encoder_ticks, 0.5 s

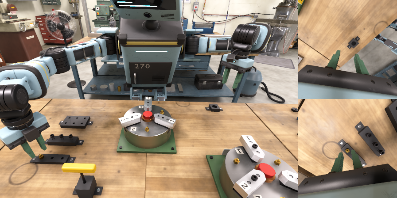R joints 119 37 -88 45 89 -91 -48, 662 -410 53, 0 0 -100, -83 55 0, 26. L joints 134 71 -84 120 -76 104 -13, 410 345 171, 0 0 -100, -90 -44 0, 44. Torso joints 377. Base. Camera 1016 -58 480, -84 5 -54, 5 100 2
3402,2465,1042,2564,3060,1012,1506,26,3570,2855,1092,3413,1185,3237,1904,44,377,0,0,2048

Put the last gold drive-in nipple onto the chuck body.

3378,2467,1046,2566,3053,1034,1507,26,3570,2855,1092,3413,1185,3237,1903,44,377,0,0,2048
